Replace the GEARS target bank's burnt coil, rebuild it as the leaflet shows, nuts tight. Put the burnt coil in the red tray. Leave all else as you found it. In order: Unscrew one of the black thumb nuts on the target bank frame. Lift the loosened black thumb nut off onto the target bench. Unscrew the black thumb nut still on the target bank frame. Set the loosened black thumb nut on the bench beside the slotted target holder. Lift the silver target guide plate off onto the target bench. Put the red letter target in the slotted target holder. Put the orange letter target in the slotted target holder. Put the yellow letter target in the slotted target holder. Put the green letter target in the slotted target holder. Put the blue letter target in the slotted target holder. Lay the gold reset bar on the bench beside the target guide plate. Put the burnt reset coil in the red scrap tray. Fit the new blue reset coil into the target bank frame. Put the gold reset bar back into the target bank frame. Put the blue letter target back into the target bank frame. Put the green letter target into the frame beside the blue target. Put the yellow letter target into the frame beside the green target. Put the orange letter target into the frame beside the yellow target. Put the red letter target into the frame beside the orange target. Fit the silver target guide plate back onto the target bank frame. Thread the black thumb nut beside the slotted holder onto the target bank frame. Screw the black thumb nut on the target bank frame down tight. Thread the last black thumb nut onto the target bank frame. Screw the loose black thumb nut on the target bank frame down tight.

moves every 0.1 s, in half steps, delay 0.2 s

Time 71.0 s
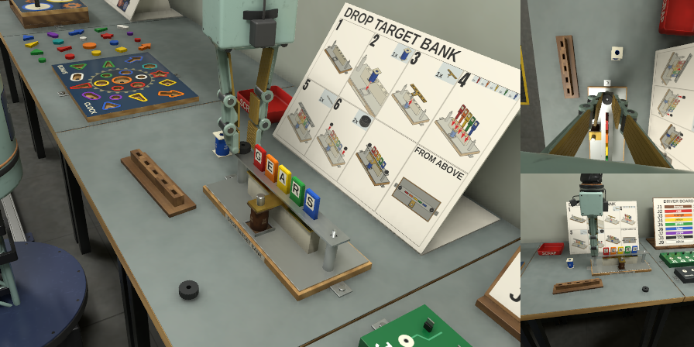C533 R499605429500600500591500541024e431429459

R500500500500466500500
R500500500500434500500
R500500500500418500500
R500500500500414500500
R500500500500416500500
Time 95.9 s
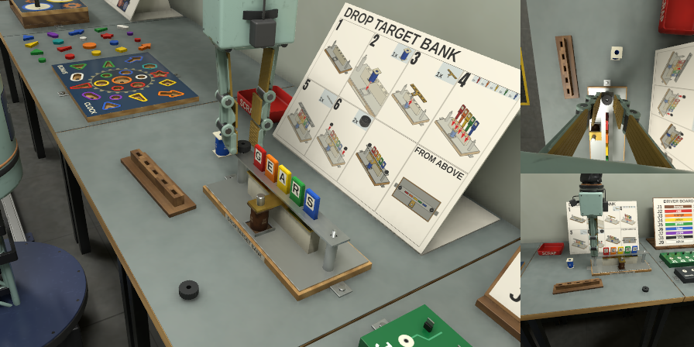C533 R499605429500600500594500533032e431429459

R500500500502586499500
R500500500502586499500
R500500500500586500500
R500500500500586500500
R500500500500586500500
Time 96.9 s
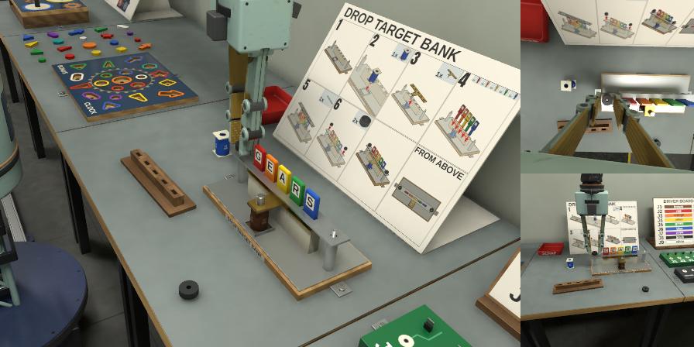C533 R499605429500600500535500406032e431429459

R500500500500554500500
R500500500500522500500
R500500500
R500500500500500500468
hold
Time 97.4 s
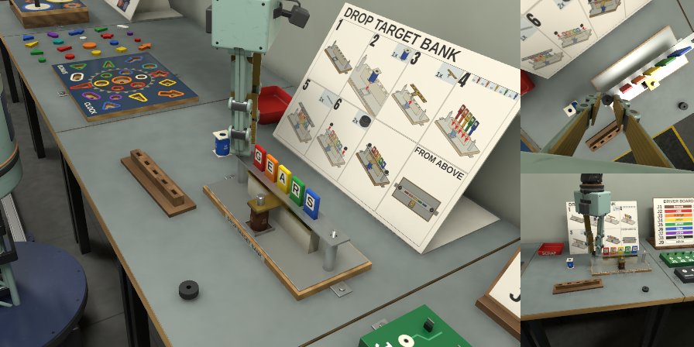C533 R499605429500600500480500402032e430429459

hold
hold
hold
hold
R500500500500464500500
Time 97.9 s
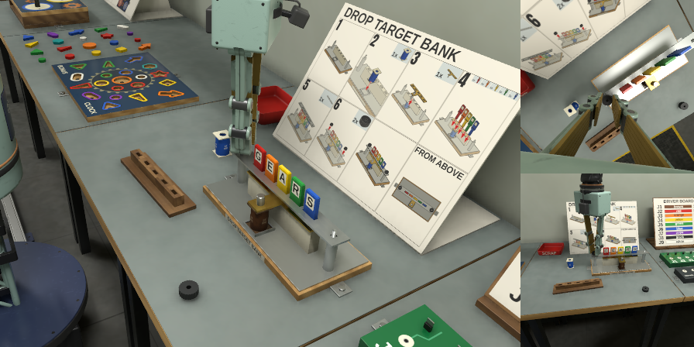C533 R499605429500600500480500402024e430429459

R500500500500430500500
R500500500500414500500
R500500500500414500500
R500500500500414500500
R500500500500414500500
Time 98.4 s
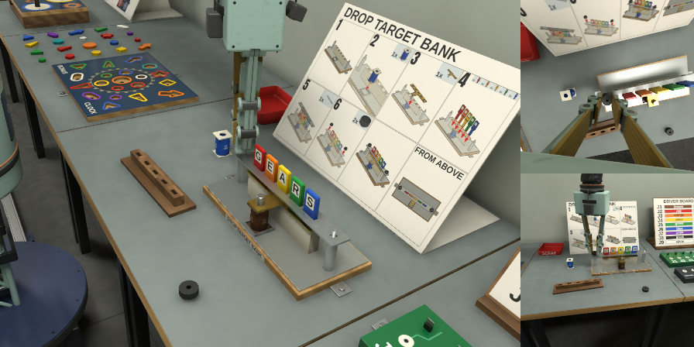C533 R499605429500600500527500404024e431429459

R500500500500414500500
R500500500500414500500
R500500500500414500500
R500500500500414500500
R500500500500414500500
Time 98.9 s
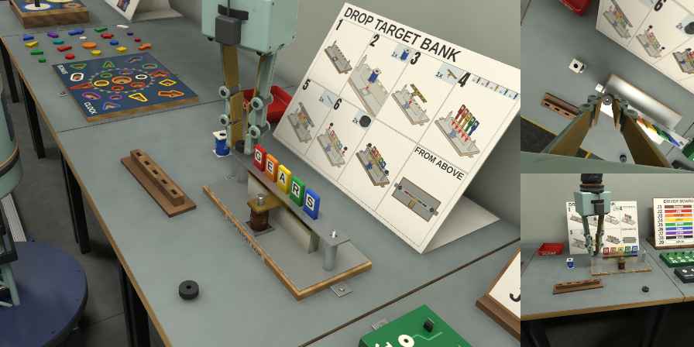C533 R499605429500600500586500450024e431429459

R500500500500414500500
R500500500500412500500
R500500500500414500500
R500500500499414498500
R502500499500414500500
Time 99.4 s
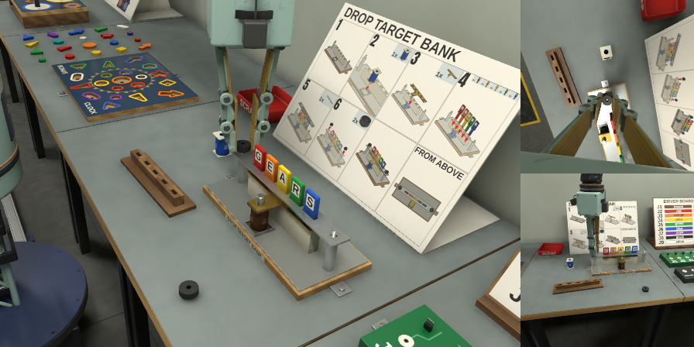C533 R499605429500600500597500525024e431429459

R502500499500414500500
R502500499500414500500
R502500499499414498500
R502500499499414498500
R502500499499414498500
